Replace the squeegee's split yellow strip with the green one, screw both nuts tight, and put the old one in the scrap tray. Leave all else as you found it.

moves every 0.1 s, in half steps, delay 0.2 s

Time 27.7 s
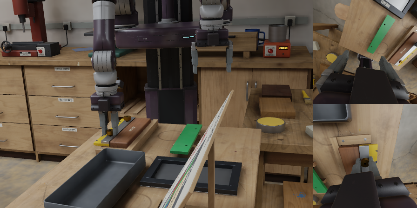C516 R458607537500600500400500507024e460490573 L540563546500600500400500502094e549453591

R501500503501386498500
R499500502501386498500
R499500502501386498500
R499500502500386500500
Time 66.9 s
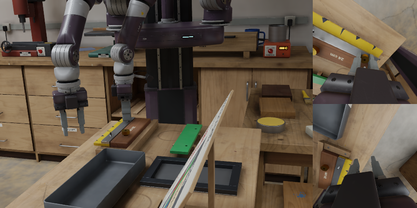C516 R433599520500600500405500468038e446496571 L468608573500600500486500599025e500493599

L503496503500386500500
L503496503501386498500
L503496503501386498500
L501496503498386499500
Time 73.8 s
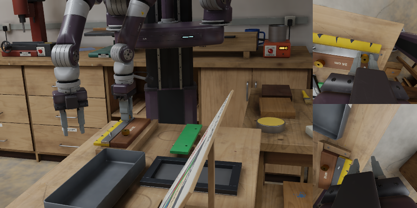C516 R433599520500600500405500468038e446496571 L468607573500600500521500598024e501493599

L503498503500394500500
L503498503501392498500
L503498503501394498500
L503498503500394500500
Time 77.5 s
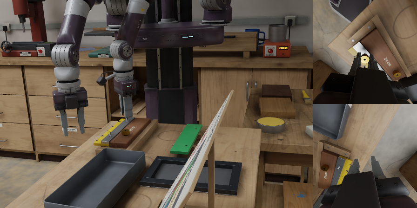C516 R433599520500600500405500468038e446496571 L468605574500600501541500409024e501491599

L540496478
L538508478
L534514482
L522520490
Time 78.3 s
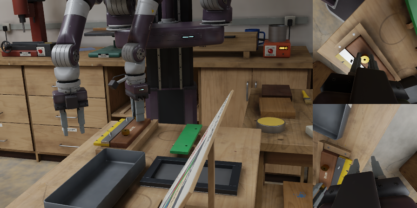C516 R433599520500600500405500468038e446496571 L479607567501600501541500409024e506491594

hold
hold
hold
L503500503500500500514
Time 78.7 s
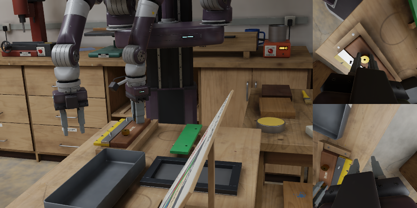C516 R433599520500600500405500468038e446496571 L479608567500600500541500409024e506492593

hold
hold
hold
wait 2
L501476503
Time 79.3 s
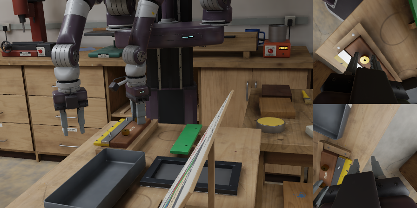C516 R433599520500600500405500468038e446496571 L479609567500600500541500409038e506492593

R505498502500504500497 L500456504500504500500
R522504505503520499500 L498458510500526500500
R542510508503540499494 L496476520500552500497
R563516511504560500500 L493488530500576500500
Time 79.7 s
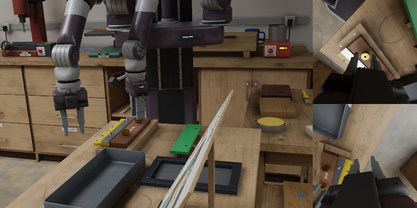C516 R434599520500600500405500470035e446496571 L478603568500600500538500407038e507489594

R571520512506570501500 L490494537500592500500
R562518512504562502500 L489498539500602500500
R544510509502546501500 L489500539500604500497
R524502504502524501500 L488500541502602501500
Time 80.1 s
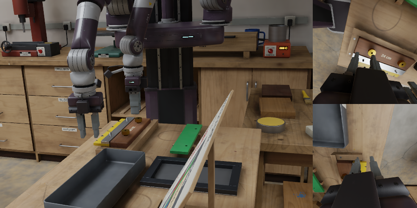C516 R446603522501600504401500513030e452498570 L476601574500600500481500402035e505485598

R509500504501508498497 L488498541502602501500
R504498502500500500497 L489500539502604501500
R502498501500500500500 L490504537500602500497
L491510535497600501500
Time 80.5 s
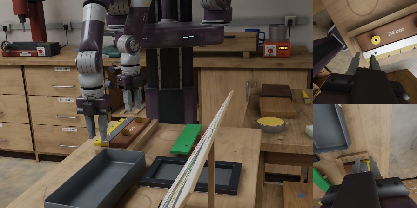C516 R451604522502600504404500528027e456499569 L473601582500600500419500442032e502484602

L492512534495596502500
L494510528496580500500
L496508520496560500500
L498506510497532501500
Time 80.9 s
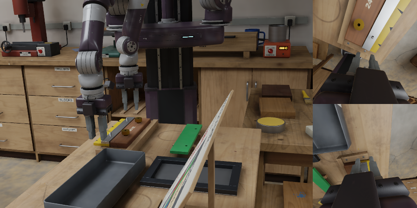C516 R451605522501600505404500528027e456499569 L471604589499600497400499509029e500484607

hold
L504498502500500500500
L503498503500500500500
L501498503
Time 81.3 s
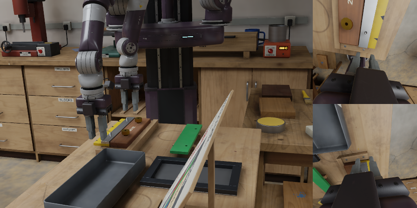C516 R451605522501600505404500528027e456499569 L470605590498600496404500529029e498485609

hold
hold
hold
R501516503 L502516501
R501534503 L500534500
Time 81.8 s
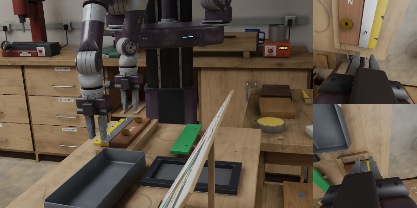C516 R451604522501600505404500528027e456499569 L470605590499600496404500530029e498485609

R500536504 L498536499
R501528503 L496528498
R503516508 L500516496
R505508513 L501510494
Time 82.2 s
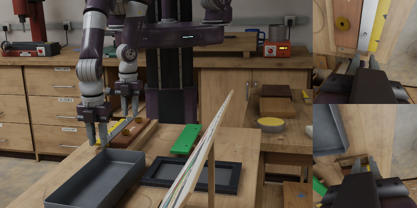C516 R450611522501600505404500528027e455504569 L470611590499600496404500530029e497490608

R505504513 L496500489
R505504513 L493496490
R505504518 L491494490
R507504523 L490492487
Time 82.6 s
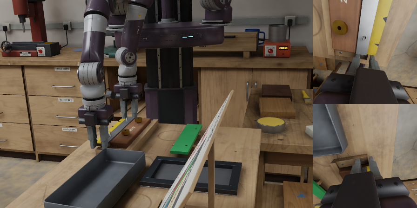C516 R451613524501600504404500528027e456505569 L469613588499600497404500530029e497493607

R507504523 L489492484
hold
R507506525507500499500
hold
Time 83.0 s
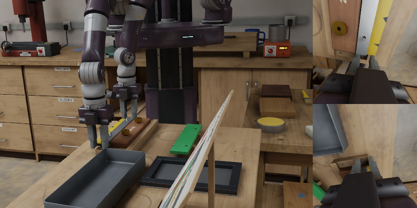C516 R451613523501600501404500528027e456504569 L469613588500600499404501529029e497494606

hold
R507492525 L489478486
R507476523 L489464486
R507468523 L489454486
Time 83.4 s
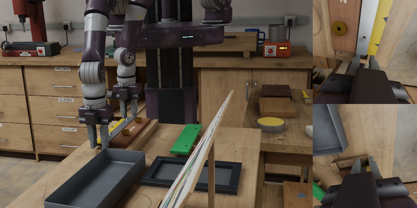C516 R451613523501600501404500528027e456504569 L469613588501600499404501529029e497494606

R508468526 L490456487
R507468525 L490456487
R509468524 L495456487494502504500
R528476521 L512464483
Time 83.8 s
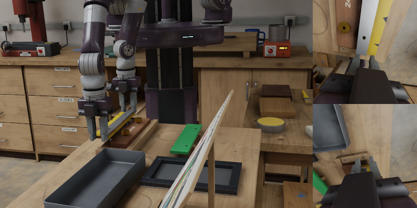C516 R451606524500600500404500528027e456498570 L469606588500600499404501529029e498488607

R548486519 L531476483
R566496518 L550484481
R580502518 L564490480
R586506518 L571492479
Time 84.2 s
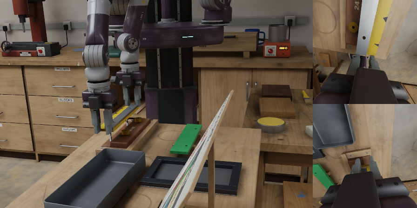C516 R456601523501600501404500528027e459493571 L475601588500600499404501529029e501482607

R587506517 L569494478
R584506518 L569494478
R582506517 L566494479
R582512517 L566500479
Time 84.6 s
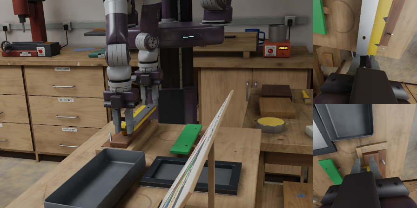C516 R473601522501600501404501528027e468493570 L491601587500600499404500529029e508478603

R578518517 L560506478
R557530519 L542518479
R538542519 L520530478
R518550519 L503536479
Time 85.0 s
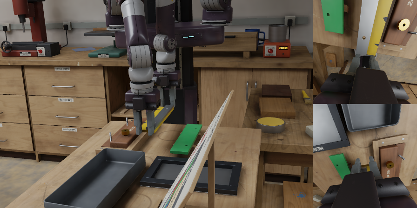C516 R488603521501600501404501528027e478497570 L506603586500600499404500529029e515477598

R509552519 L492538479
R504548521 L488538482
R504546521 L487534481
R504536521 L487524481
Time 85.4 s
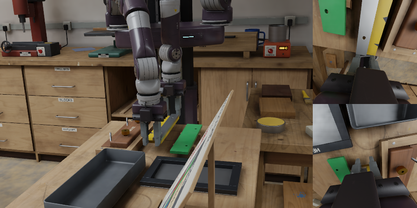C516 R491613521501600501404501528027e480506570 L510612585500600499404501529029e517485595

R502526521 L487514481
R502514521 L487504481
hold
hold
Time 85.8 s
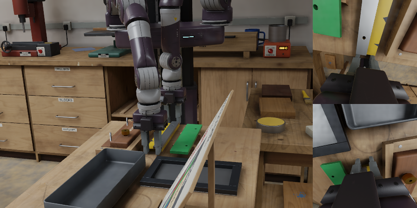C516 R491618521501600501404501528027e480513570 L510618585500600499404501530029e517492596

R502504516 L490494487
R500500511 L495496491
R498498504 L497498497
R496496498 L499496502
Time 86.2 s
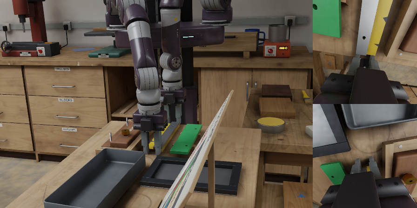C516 R491618521501600502404501528027e480513570 L510619585500600498404501529029e518492596

R496492494 L503492508
R497486492 L504490511
R498488495 L503492508
L502496505
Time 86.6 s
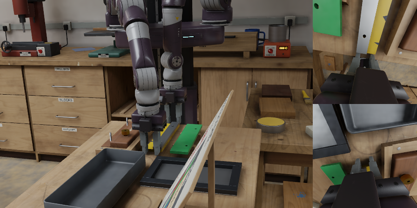C516 R491618520501600504404500528027e480515569 L510618586499600496405500530029e520492599

hold
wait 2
L501498503
hold
hold
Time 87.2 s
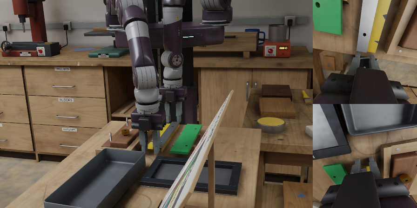C516 R490617519502600504404500528027e479515569 L510617587499600496405500530029e520492600

hold
R501476503 L501478503
R498452504 L502456501500500500503
R497434501 L501446487
R492436503500498500500 L507452470500500500513
R469448501500490500500 L510468443
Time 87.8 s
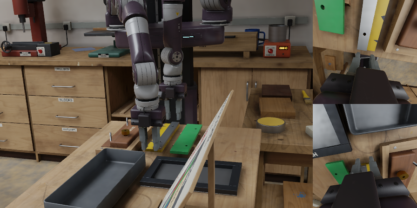C516 R490612519502600504404500528027e479510569 L510613586499600496405500530029e521487600

R440462502500482500500 L514484419503500499523
R416478502500474500500 L516494409503500497500
R401488502497470501500 L516496404503500499511
R393492505497466501500 L516494400503500499500
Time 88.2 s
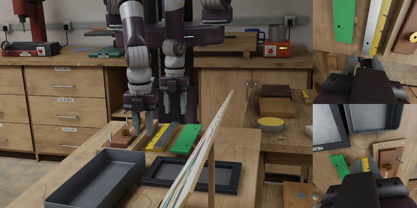C516 R484602520502600503402501522027e475499569 L512606575498600497405500530052e521480589

R392492507497466501500 L518496405501500498509
R390492506497466501500 L520496406
R393496505497468501500 L517496411500500500504
R396496502499468502500 L513496431
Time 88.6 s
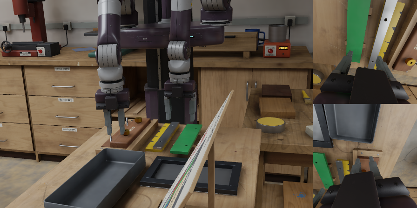C516 R462600519501600502400501499027e463495569 L516605555500600499405500530072e527483579

R401494502499470502500 L510496454
R423494505499476502500 L505498478
R448494503497484501500
R474496504499492502500 L501498503500498500500
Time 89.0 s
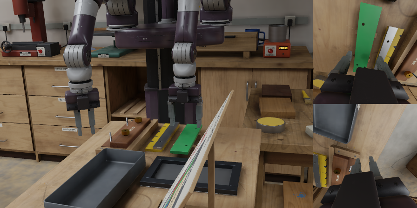C516 R440600520501600501403501476027e450496571 L519605540500600500405500530076e532488574

hold
R502498501499500502500 L502498501500500500500
hold
hold
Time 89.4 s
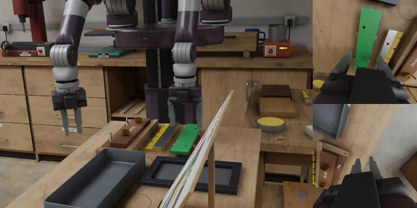C516 R432599520500600500405500468027e445496571 L518604539500600500404500529076e532488574

hold
hold
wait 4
L505516498500500500488
L509534495
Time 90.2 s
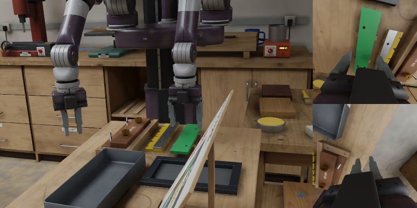C516 R433599520500600500405500468027e446496571 L518604539500600500404500530076e532488574

R504498502 L506538496
L503530497
L502522501
L503516503
